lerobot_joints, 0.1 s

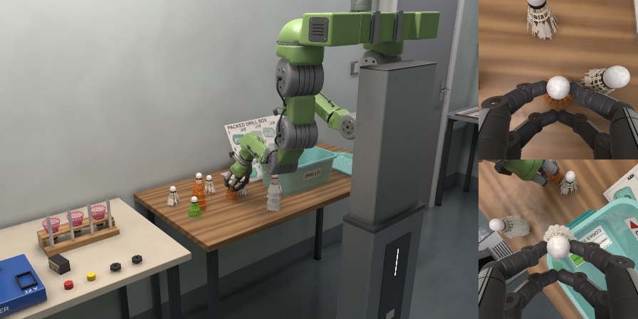R joints 3 -26 79 64 65 -136 90, 493 -159 248, 16 22 -96, 81 -59 0, 19, tips 18 -17 146, 18 18 147, -18 5 142, -18 -7 142. L joints -22 1 31 59 147 77 -86, 598 37 67, 47 1 -88, 1 -100 0, 19, tips 18 17 146, 18 -18 146, -18 -7 142, -18 6 142. Torso joints 825. Base. Camera -798 1124 791, 74 -59 -32, -63 -78 -1
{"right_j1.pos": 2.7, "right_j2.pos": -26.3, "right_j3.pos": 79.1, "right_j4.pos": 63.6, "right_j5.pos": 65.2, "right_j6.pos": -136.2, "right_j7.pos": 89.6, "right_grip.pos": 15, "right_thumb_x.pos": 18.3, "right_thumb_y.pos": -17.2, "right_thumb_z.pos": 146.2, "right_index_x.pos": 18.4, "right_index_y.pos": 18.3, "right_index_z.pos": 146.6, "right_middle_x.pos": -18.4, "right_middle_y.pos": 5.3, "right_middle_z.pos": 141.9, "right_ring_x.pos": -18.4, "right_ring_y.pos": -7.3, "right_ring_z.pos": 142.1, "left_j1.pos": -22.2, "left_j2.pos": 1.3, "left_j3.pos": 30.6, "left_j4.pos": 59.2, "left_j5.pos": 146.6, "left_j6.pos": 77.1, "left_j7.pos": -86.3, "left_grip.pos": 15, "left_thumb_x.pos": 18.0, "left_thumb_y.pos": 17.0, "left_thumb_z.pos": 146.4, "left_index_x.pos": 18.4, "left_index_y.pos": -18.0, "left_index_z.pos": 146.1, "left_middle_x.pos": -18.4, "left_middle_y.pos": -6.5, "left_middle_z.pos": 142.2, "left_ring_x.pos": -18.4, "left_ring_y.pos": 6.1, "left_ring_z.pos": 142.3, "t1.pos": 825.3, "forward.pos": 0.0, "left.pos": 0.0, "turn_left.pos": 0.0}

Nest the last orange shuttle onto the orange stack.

{"right_j1.pos": 0.9, "right_j2.pos": -27.4, "right_j3.pos": 79.7, "right_j4.pos": 63.9, "right_j5.pos": 66.8, "right_j6.pos": -137.9, "right_j7.pos": 86.6, "right_grip.pos": 4, "right_thumb_x.pos": 18.3, "right_thumb_y.pos": -5.9, "right_thumb_z.pos": 142.0, "right_index_x.pos": 18.4, "right_index_y.pos": 1.4, "right_index_z.pos": 140.6, "right_middle_x.pos": -18.4, "right_middle_y.pos": 0.8, "right_middle_z.pos": 140.0, "right_ring_x.pos": -18.4, "right_ring_y.pos": -2.3, "right_ring_z.pos": 139.9, "left_j1.pos": -21.8, "left_j2.pos": -0.7, "left_j3.pos": 33.5, "left_j4.pos": 61.7, "left_j5.pos": 145.6, "left_j6.pos": 81.2, "left_j7.pos": -88.9, "left_grip.pos": 3, "left_thumb_x.pos": 18.0, "left_thumb_y.pos": 4.6, "left_thumb_z.pos": 142.2, "left_index_x.pos": 18.4, "left_index_y.pos": -1.4, "left_index_z.pos": 140.1, "left_middle_x.pos": -18.4, "left_middle_y.pos": -2.6, "left_middle_z.pos": 140.6, "left_ring_x.pos": -18.4, "left_ring_y.pos": 1.6, "left_ring_z.pos": 140.5, "t1.pos": 825.3, "forward.pos": 0.0, "left.pos": 0.0, "turn_left.pos": 0.0}
